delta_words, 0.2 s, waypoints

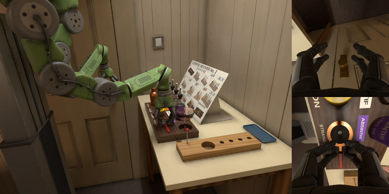R 61 476 850, 0 100 -1, 99 0 13, 21, tips 18 -19 146, 18 18 146, -18 17 146, -18 -17 146. L -271 378 1189, 2 97 26, -100 0 8, 65, tips 18 40 147, 18 -41 147, -18 -40 147, -18 40 147. Base. Camera 529, -3 36 93, 100 7 0

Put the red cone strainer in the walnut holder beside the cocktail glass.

R down 2 tipaway 0 open 17t500492501i500509501m500507501r500493501 L right 0 close 1i500500500m500500500r500500500 B500500500
